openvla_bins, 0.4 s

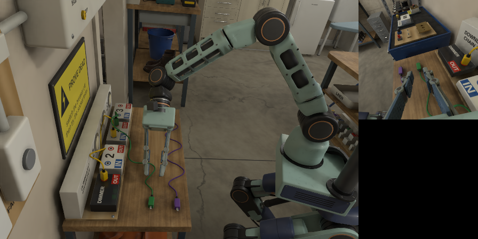R -72 143 796, -6 96 -27, -99 -8 -8, 30. Base. Camera 645, 10 -82 -57

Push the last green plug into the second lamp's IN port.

126 133 126 126 133 127 55 128 128 128
